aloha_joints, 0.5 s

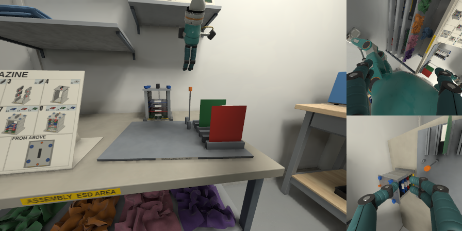R joints 117 98 -96 105 76 -81 -106, 505 -495 301, 45 -40 -80, -58 55 -60, 22, tips 0 -20 145, 12 19 147, -12 19 147. L joints -53 30 52 131 -61 87 -59, 94 362 85, 40 -71 -58, 61 -27 75, 126, tips 0 75 145, 12 -74 147, -12 -74 147. Torso joints 478. Base. Head -46 16. Camera 173 -67 229, 67 -69 -28, -72 -70 0
[-0.925, 0.528, 0.911, 2.294, -1.057, 1.515, -1.031, 1.00, 0.000, 0.075, 0.145, 0.012, -0.074, 0.147, -0.012, -0.074, 0.147, 2.048, 1.704, -1.670, 1.826, 1.327, -1.411, -1.846, 0.18, 0.000, -0.020, 0.145, 0.012, 0.019, 0.147, -0.012, 0.019, 0.147, 0.478, 0.000, 0.000, 0.000, -0.801, 0.280]

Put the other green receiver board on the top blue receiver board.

[-0.925, 0.528, 0.911, 2.295, -1.057, 1.515, -1.031, 1.00, 0.000, 0.075, 0.145, 0.012, -0.074, 0.147, -0.012, -0.074, 0.147, 2.027, 1.757, -1.647, 1.625, 1.682, -1.550, -2.132, 0.18, 0.000, -0.020, 0.145, 0.012, 0.019, 0.147, -0.012, 0.019, 0.147, 0.478, 0.000, 0.000, 0.000, -0.801, 0.280]
